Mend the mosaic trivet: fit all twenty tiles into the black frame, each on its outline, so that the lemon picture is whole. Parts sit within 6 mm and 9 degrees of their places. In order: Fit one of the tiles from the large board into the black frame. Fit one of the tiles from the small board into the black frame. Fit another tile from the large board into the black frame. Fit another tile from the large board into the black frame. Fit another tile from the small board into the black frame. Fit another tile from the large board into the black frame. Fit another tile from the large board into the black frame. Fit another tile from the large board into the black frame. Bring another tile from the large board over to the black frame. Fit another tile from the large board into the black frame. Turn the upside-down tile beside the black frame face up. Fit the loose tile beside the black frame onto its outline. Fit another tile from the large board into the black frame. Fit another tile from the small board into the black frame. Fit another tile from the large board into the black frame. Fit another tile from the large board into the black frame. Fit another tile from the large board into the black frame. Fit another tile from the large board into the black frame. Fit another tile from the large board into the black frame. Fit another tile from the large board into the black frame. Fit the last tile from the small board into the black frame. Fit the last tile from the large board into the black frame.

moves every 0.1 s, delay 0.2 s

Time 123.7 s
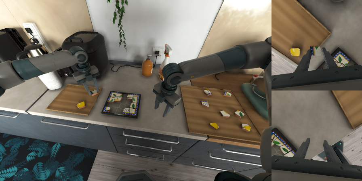C547 R547635329499600500560501420051e629544321 L436635368500600500580500560045e376563307 E494546

R586500486500498499500e569513422 L520499486500518500500
R585500486500498499500e562515417 L520499486500517500500
R585499486500498499500e554518413 L520499486500517500500
R585499487500498499500e545521412 L519499487500517499500
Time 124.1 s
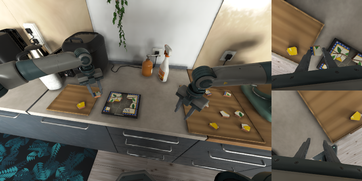C547 R576636325499600500562501421051e653548295 L443636363500600500590501543045e378563309 E494546

R585499487500498499500e537523412 L519499487500518499500
R586499487500498499500 L519499486500518499500
R585499487500497499500 L519499486500518500500
R586499487 L519500486500517500500
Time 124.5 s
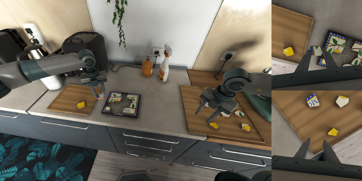C547 R604636321499600500564501423051e667555265 L449636359500600500597500523045e379563311 E494546

R586500487500498498500e507523434 L518501486500517500500
R585502487500498498500e503522443 L518503487500517500500
R580505488500498499500e500519455 L517506487500516500500
R573508489500498499500e499513465 L516509488500515500500
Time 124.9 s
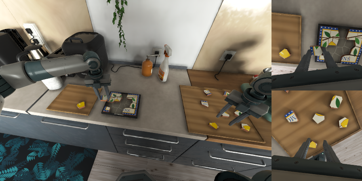C547 R632636317499600500566501425051e670563241 L456636355500600500600500504045e382564313 E494546

R561510491e498509478 L513511490500512500500
R549510494500499498500 L510511492500510500500
R533508496500499498500 L507509494500507500500
R520505498 L504507496
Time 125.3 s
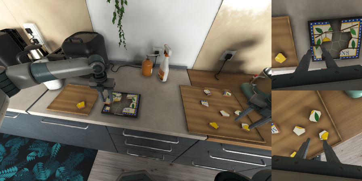C547 R653640314499600500567501426051e670568230 L461639352500600500599500488045e385566314 E494546

R509502498
hold
hold
hold
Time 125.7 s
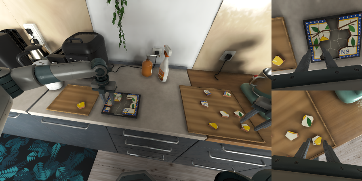C547 R659642313500600500568500426051e670568229 L462642351499600500599500485045e385567315 E494546

hold
hold
L498500499
R497498499 L497500499
L496500499
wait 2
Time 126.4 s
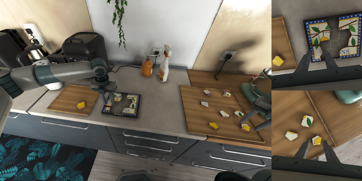C547 R658642313500600500568500426051e670568229 L461642351500600500599500485045e385567315 E494546

hold
R499500499 L500500499
R499507499 L500503499
R499515499 L500507498
R500516499 L499510498
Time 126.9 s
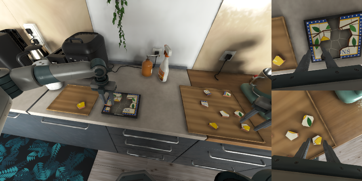C547 R658642313500600500568500426051e670568229 L461642351500600500599500485045e385567314 E494546

R500511499 L499511499
R500505499 L498510499
L497508500
hold
